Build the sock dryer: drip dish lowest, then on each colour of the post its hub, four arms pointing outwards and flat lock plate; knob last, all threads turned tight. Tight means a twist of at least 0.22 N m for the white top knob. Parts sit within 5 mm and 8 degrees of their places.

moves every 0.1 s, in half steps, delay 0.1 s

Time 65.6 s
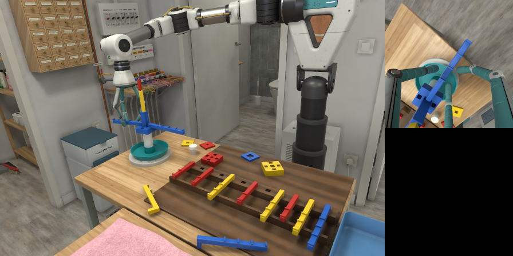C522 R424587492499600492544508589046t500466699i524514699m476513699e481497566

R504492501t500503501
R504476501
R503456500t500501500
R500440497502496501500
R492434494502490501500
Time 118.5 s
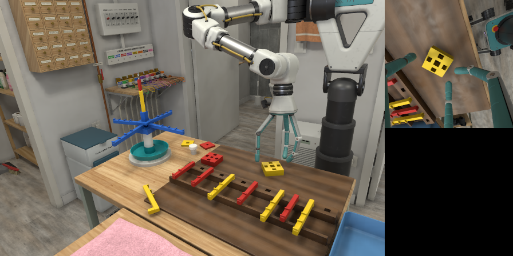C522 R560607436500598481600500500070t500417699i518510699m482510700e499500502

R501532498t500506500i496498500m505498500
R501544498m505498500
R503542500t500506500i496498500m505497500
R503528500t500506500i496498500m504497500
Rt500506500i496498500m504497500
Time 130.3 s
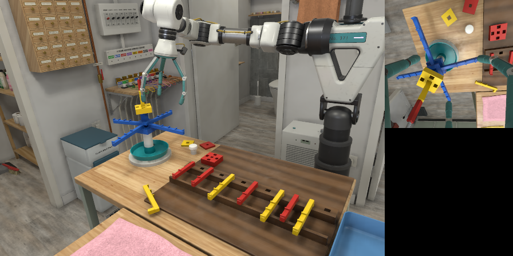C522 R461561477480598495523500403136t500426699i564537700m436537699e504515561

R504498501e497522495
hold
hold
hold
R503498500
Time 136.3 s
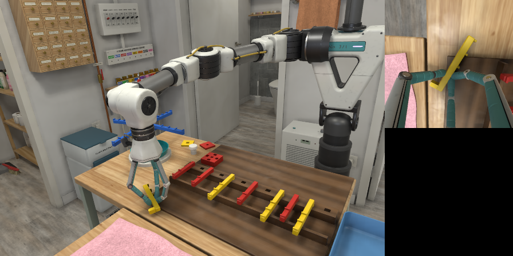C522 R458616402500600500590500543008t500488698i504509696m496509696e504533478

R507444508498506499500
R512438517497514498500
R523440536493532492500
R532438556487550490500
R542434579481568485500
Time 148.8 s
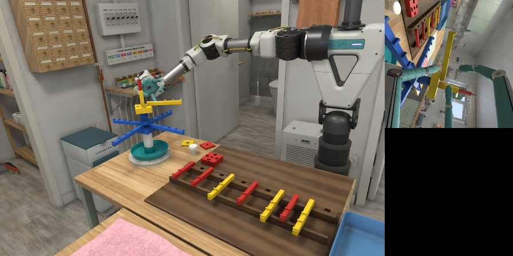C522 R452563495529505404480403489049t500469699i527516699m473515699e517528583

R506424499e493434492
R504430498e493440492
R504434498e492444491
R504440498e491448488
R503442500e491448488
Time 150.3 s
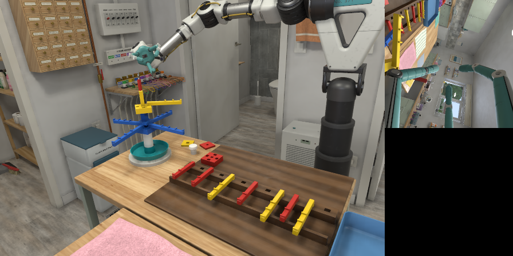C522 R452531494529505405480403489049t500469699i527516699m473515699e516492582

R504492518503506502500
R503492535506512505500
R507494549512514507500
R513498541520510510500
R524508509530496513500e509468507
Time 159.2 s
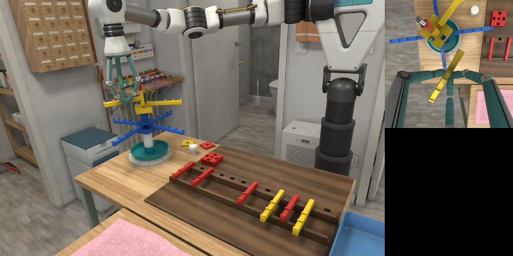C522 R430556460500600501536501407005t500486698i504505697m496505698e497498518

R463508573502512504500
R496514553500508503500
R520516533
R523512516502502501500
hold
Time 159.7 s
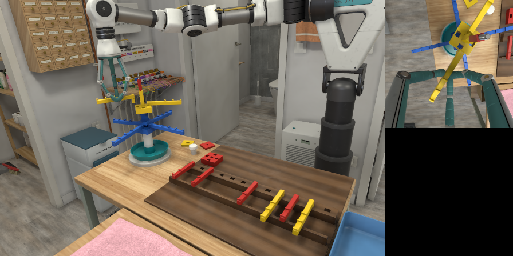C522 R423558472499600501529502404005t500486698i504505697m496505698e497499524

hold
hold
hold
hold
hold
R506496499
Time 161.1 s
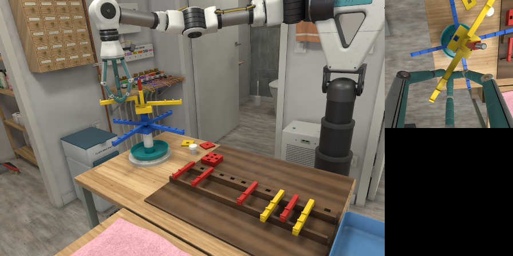C522 R425560473498600502527502404005t500486698i504505697m496505698e497500527

R506510502500504503500
R506514502
R504516501
R504516501
R503518500
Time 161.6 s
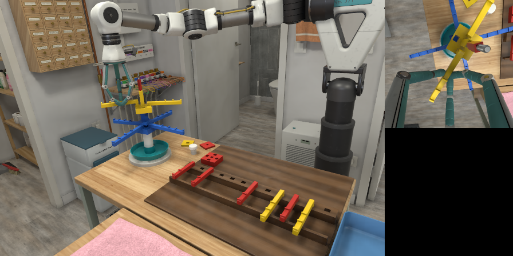C522 R425563473497600502525503403005t500486698i504505697m496505698e497501529

R503518500
R504516501
R504510501
R504502501
hold
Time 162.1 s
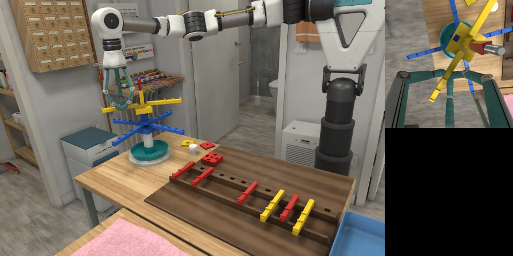C522 R425567473497600502525503403005t500486698i504505697m496505698e497503529

hold
Rt500513496i486491494m515490493
R504494501t500501500i499500500m500500501
Rt500499500i501500500m499500500
Rt500499500i501500500m499500500
Rt500498499i502500499m499500499
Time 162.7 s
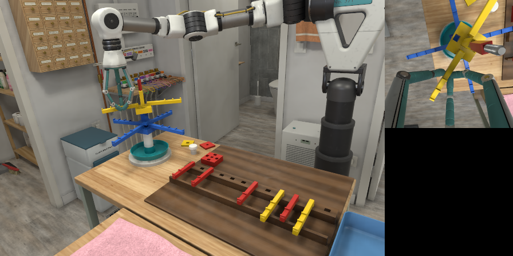C522 R425567473497600502525503403009t500484698i505506697m495506699e497503528

Rt500498499i502501499m498501499
Rt500490500i511505501m487506500
Rt500484501i518508502m480509501
Ri517508502
Rt500494501i511505501m490504501
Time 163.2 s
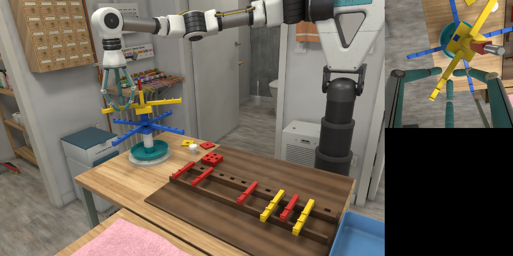C522 R425566473497600502525503403031t500473698i516511698m483511698e497503529

R504494501t500501501i505502501
R504478501
R506460499
R507440498500496500500
R515434494500494500500
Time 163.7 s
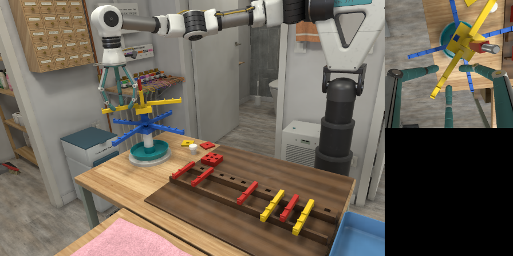C522 R425564473497600502525503403049t500469700i527516699m474515699e497502528

R533446478500492500500
R556466460500490500500
R584484439500488500500
R605494422500484500500
R618498412500482500500
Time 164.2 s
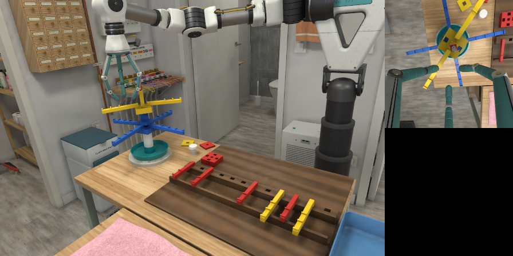C522 R432555467497600502531503405049t500469700i527516699m474515699e497500529

R624502407500482497500
R625506405500482497500
R627516406500482497500
R624524407500482497500
R623534408500482497500
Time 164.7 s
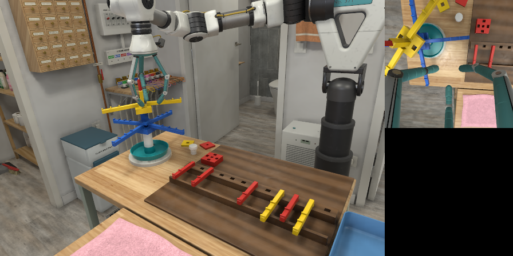C522 R460557446497600502544503410049t500469700i527516699m474515699e497505524

R620544411498482496500
R618552412498482499500
R615562415498482499500
R612564415498482499500
R611568417500482497500
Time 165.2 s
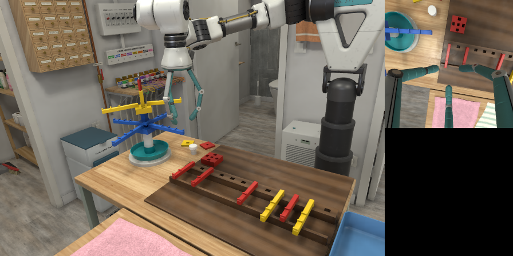C522 R485567427497600501556502417049t500469700i527516699m474515699e499513511

R611568417500480497500
R612568415498482499500
R614568417498482499500
R612568415498482499500
R611568417498482499500
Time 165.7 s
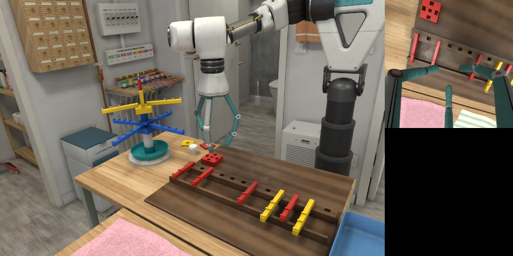C522 R506581410499600501566501425049t500469700i527516699m474515699e504520498

R611570417498482499500
R610566418498482499500
R605562422498482499500
R593556430500484500500
R573544446500488500500
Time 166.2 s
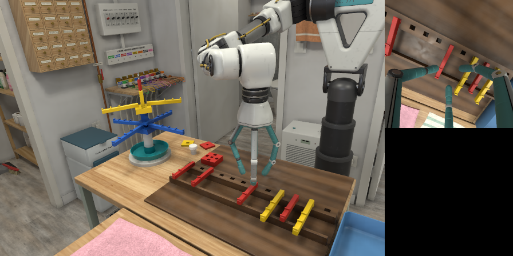C522 R532597391500600500576500435049t500469700i527516699m474515699e517529477

R552530462
R529514479497496500500
hold
hold
hold
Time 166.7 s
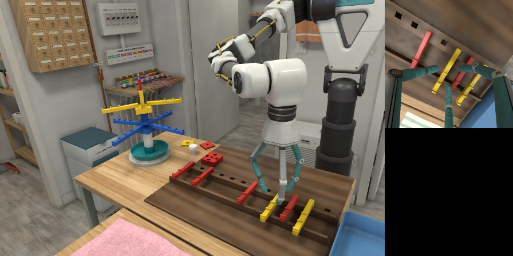C522 R540603384500600500579500439049t500469700i527516699m474515699e521531472

hold
R504498501
hold
hold
R503500502
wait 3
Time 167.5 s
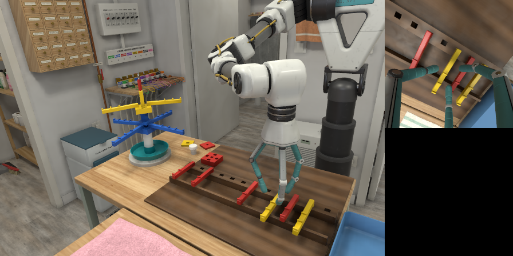C522 R540603385500600500579500439049t500469700i527516699m474515699e521531472

R503514500t500503500i498499500m502499500
R503530500t500505500i496497500m504498500
R503544500t500505500
R503542500t500505500i496498500m504498500
R502528501t500505500i496498500m504498500
Rt500505500i496498500m504498500
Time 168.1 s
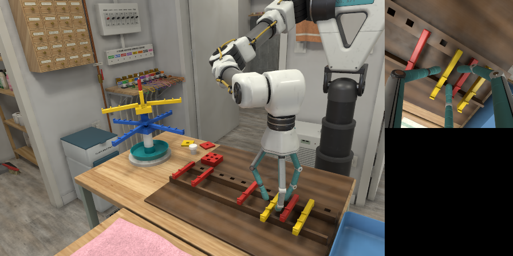C522 R540610385500600500579500439039t500475700i523513699m478513699e522534472

Rt500505500i496498500m504497500
Rt500505500i496498500m504497500
Rt500505500i496498500m504498500
Rt500505500i496498500m504498500
Rt500505500i496498500m504498500
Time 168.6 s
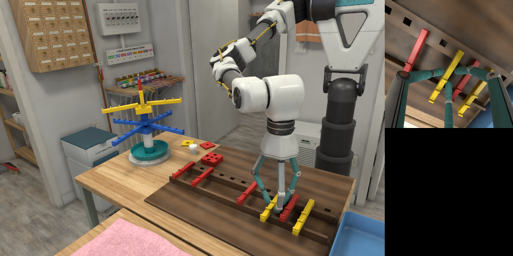C522 R540611385500600500579500439024t500483699i517510699m484509699e523534472

Rt500505500i496498500m504498500
Rt500500499i496497500m504497500
Rt500499500i500499500m504497500
Rm505496500
Rm505496500
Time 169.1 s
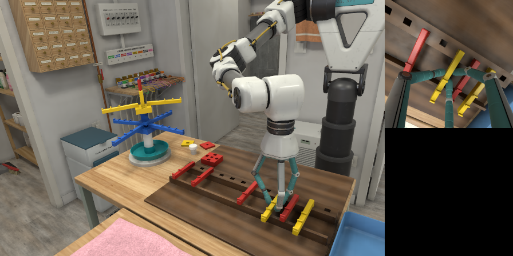C522 R540611385500600500579500439016t500485700i512508700m488508700e523534472

Rt500502499i499499499m501498499
Rt500512496i487492495m512492494
Rt500522491i475485488m524485487
Rt500529488i468481483m533480481
Rt500528488i475482486m526480484
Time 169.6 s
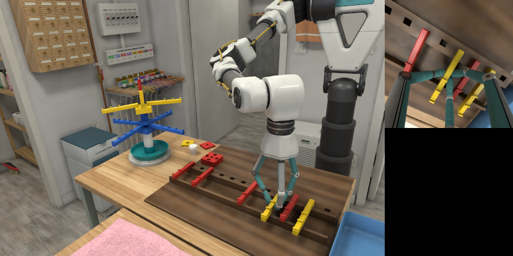C522 R540611385500600500579500439007t500486699i506506697m496506698e523534472

Rm525479485
hold
Ri476481487m524479485
hold
Ri477481487m523478486
R500496500
hold
Ri478480487m523477486
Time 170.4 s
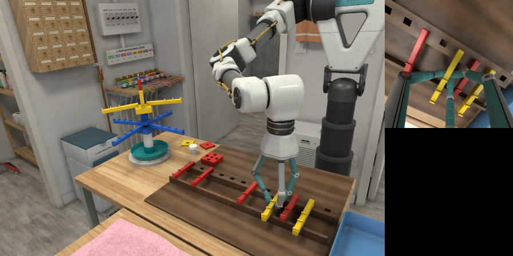C522 R540611385500600500579500439005t500487698i505505697m497505697e522534472

hold
hold
R504482501i478479487m522477485
R502464501
R499448504
R491444508502496501500i479480488m521477486
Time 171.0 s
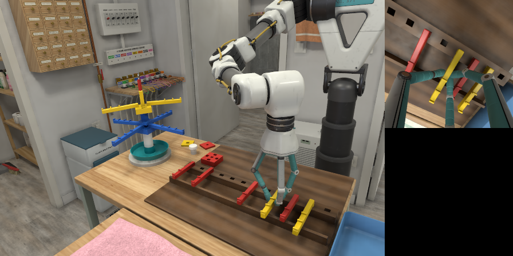C522 R539608385500600500579500439005t500486699i505504697m497505697e522533472

R472448526502490501500
R448452543502484501500
R423450566502478501500
R407446580502472501500
R395442588502470501500i480480487m520476486
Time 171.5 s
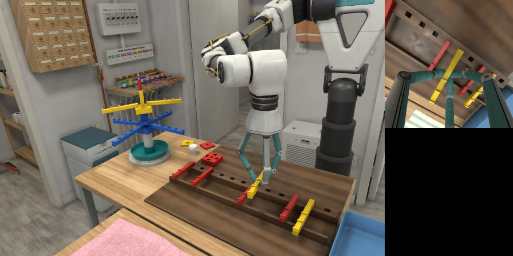C522 R529597392499600500585501447005t500486699i505504697m497504697e515528479

R394442590502468501500
R391440590503468502500
R394440590503468502500i481480488m519476486
R394440590503468502500
R394440590502468501500
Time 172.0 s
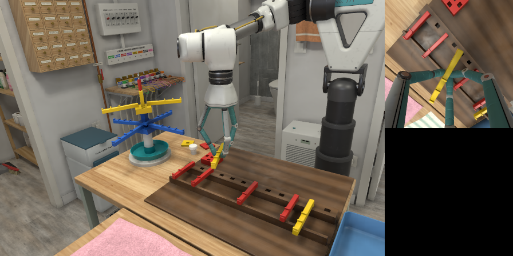C522 R506585412497600501595503469005t500485699i505504697m497504697e504520498

R394438590500468503500
R394438590500468503500t500529488i482480489m518476487
R394438590502468504500
R392440588502468504500
R394440590502468504500
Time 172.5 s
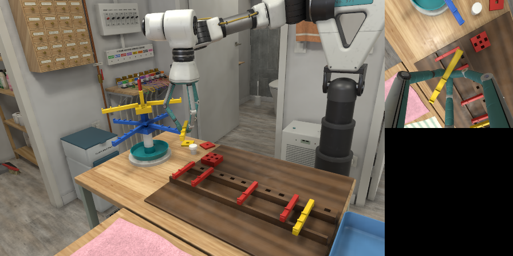C522 R482573431496600500600504492005t500485699i505504697m497504697e498512517

R393440591500470503500
R393438591500470503500i483480489m517476487
R397442589500470503500
R409454584500472503500
R425470576500478503500i484480490m516476488
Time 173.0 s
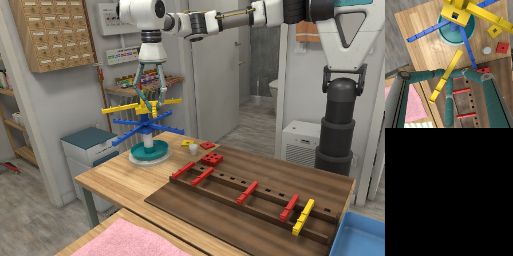C522 R456560452494600499598506517005t500485699i505503697m496504697e497503532

R451490563500486503500
R472504549
R491508528
hold
R503498502t500530487i485480490m515475488
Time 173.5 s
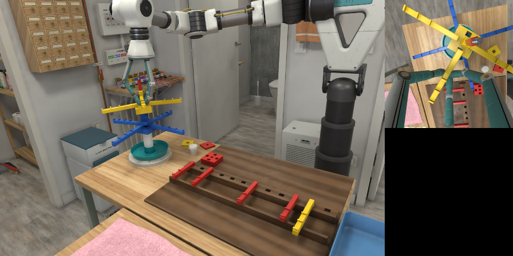C522 R449560461493600499597507523005t500485699i505503697m496503697e498502539

hold
hold
R506500502
R506506502
R506510502i486479490m514476489
R504512501
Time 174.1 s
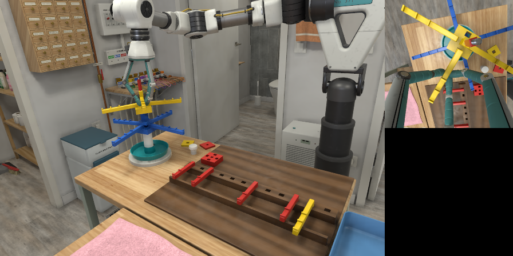C522 R449561462493600499597507523005t500484699i505503697m496503697e498502539

R504512501
R504512501
R504514501
R504516501
R504518501
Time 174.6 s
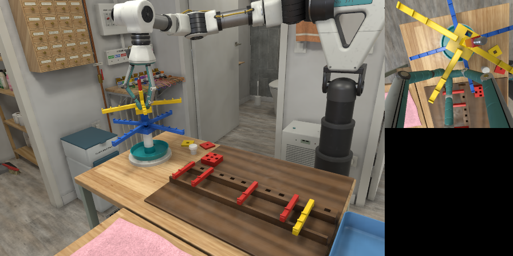C522 R449565462493600499597507523005t500484699i506502697m496503697e498503540

R502518501t500531487i487479491
hold
hold
R504498501
hold
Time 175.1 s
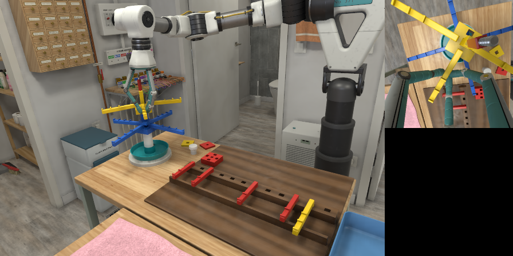C522 R449567462493600499597507523005t500484699i506502697m496503697e498504540

hold
Rt500524491i490484493m511483493
R504496501t500508497i497494498m504494498
Rt500499500i501500500m499500500
Rt500499500i501501500m499500500
R503496500t500499500i502501500m498501500
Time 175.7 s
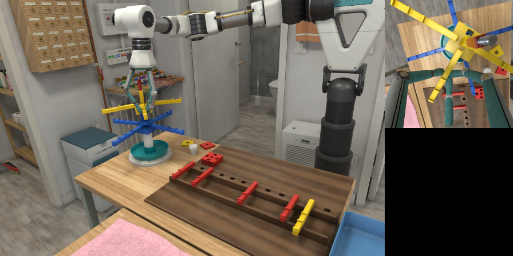C522 R449567462493600499597507523008t500482699i506503697m495504698e498504540

Rt500499500i502501500m498501500
R503496500t500495500i508504501m493503500
Rt500488500i514508502m483509501
Rt500486500i517510502m481510501
Rt500491500
